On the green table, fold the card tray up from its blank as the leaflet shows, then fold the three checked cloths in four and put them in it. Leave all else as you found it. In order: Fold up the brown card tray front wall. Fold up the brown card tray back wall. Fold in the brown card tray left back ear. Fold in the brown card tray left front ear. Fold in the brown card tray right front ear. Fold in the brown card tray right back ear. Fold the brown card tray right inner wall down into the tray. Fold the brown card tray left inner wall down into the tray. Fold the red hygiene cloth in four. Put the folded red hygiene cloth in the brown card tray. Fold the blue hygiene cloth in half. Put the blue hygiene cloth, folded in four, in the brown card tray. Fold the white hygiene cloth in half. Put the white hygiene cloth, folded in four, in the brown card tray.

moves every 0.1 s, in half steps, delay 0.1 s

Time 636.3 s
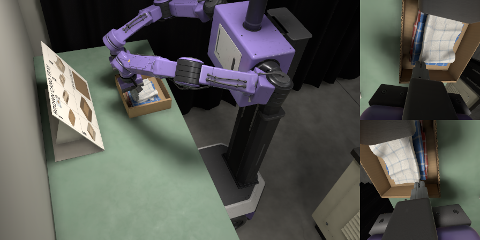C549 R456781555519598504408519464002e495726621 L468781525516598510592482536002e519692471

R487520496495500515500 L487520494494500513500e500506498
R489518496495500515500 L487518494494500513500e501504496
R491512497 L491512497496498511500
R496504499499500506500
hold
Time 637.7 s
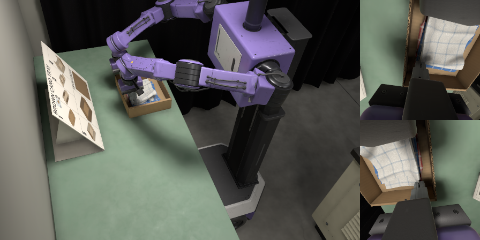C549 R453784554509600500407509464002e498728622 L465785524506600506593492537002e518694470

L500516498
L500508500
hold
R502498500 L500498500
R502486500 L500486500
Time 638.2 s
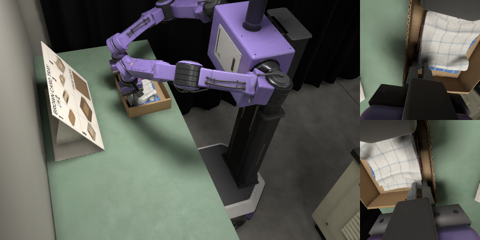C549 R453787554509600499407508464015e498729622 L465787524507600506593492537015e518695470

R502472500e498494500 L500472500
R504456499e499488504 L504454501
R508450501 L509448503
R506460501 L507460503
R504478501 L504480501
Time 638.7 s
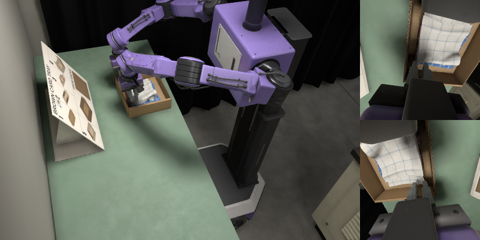C549 R454779554509600499407508464015e498727623 L466779524506600506593492537015e519690469

hold
hold
hold
R508500499500500502500 L510478488496502503505
R518500497 L519456478495504505511
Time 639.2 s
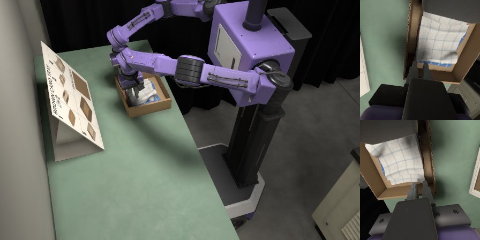C549 R454778555509600499407508464015e498726624 L466778524506600506593492537016e519689469

R526500497501500504500 L525440467493506507500
R530500497 L530442460493506507510e519434458
R530502495501502504500 L534450453493506507500e522438451
R530504495501502504500 L539462444495506505515
R533506494501502504500 L545470433
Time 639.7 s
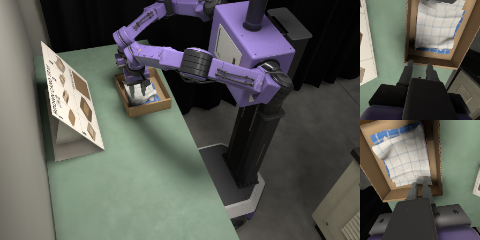C549 R460778554506600500407506465015e499725626 L472767516501600501594499533050e522676462

R538506495501502504500 L551476420498502500517
R540508495501502506500 L559480406
R539508493501502506500e514504512 L563484395498500498517e549456410
R539510493499502506500 L568486389e556464403
R539510493501502504500 L569490384500500498509
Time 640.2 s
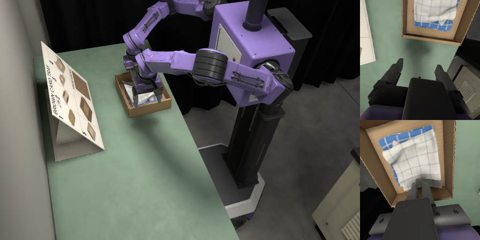C549 R468780553502600500406502466015e501725629 L484762498499600500595501532085e530664446

R542514495501502504500 L567494385
R544516494 L563498387
R542520495 L558500392e571490418
R536522496 L555500397e570498423
R530524495 L550500404e571502429
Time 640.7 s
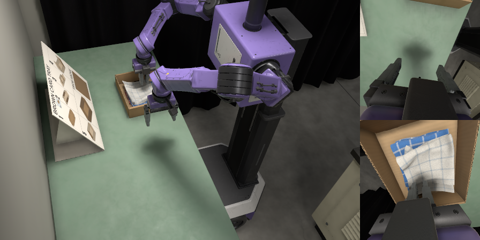C549 R477783552500600500406500467015e504725631 L497761474499600501595500532094e545659426

R519520493 L545502411e568506437
R513518492 L541502420e566508446
R508516490 L538502426e563510452
R506514491 L533500431e560512459
R505510491 L530500438e553512466
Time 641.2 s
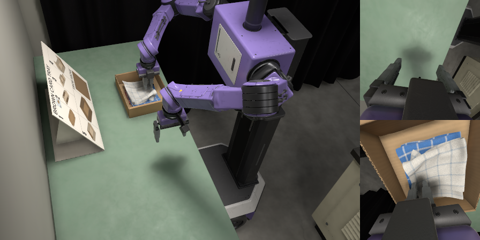C549 R480787550500600500406500467015e505727630 L507761456500600501595500532094e561660412

R501506494 L519500458e537508477
Le516504489
hold
hold
R500500500
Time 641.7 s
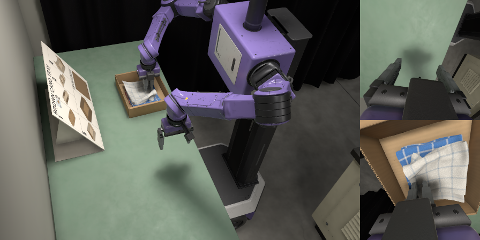C549 R481789549500600500406500467015e504728629 L510761449500600500595500532094e568662407

R502500498 L502500500
R505500491
R505500485
R507500481
R508500478
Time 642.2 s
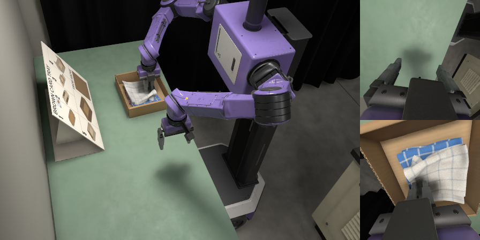C549 R481789547500600500406500467015e504729629 L510761449500600500595500532094e568662407

R512500476e493518481
R513500471 L500500500
R512500467
R514500465
R513500461
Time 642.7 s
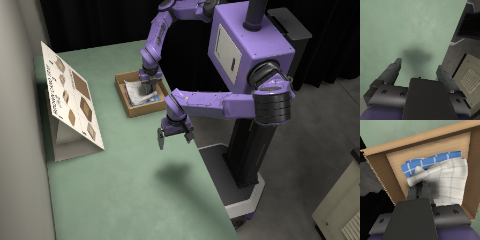C549 R484789542500600500406500467015e502732624 L510761449500600500595500532094e568662407

R515500459
R515500459e488520466
R516498463
R512490467
R510482474
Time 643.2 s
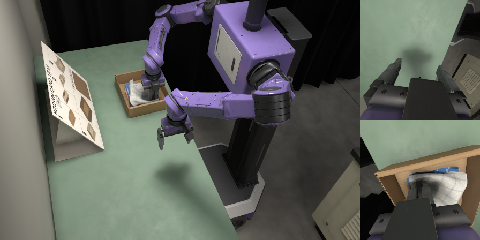C549 R487788533500600500406500467015e498736617 L510761449500600500595500532094e568662407

R505476483
R503472493
R500472498
R498472502
R496474503e496492501
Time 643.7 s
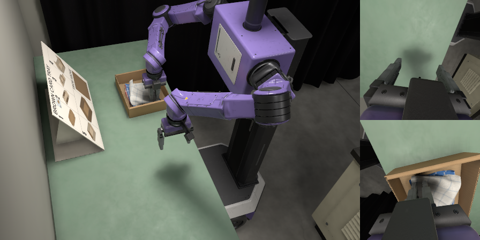C549 R488783530500600500406500467015e496734614 L510761449500600500595500532094e568662407

R496474503
hold
R500492500
R500498500
hold
hold
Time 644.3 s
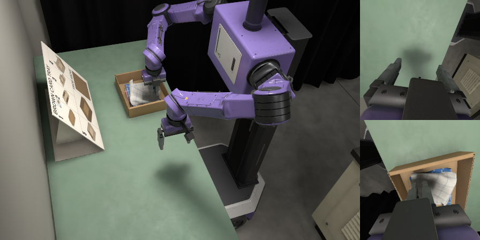C549 R487779531500600500406500467015e495733614 L510761449500600500595500532094e568662407

R497504509500504500500
R497506519500508500500
R495510529500510500500
R494512538500512500500
R493516542500514500500
R493516540500514500500e523494539
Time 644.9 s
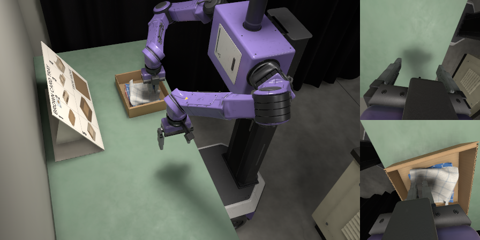C549 R486781535500600500404500472015e497732618 L510761449500600500595500532094e568662407

R492514536500512500500e522496533
R495510529500510500500e519496527
R497506519
R500504510500504500500
hold
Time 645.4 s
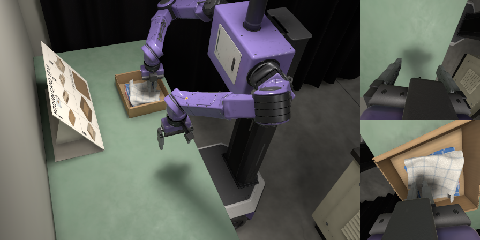C549 R485783542500600500402500481015e501730625 L510761449500600500595500532094e568662407

R500500500
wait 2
R500504500
R500510500
R500514500
R500518500
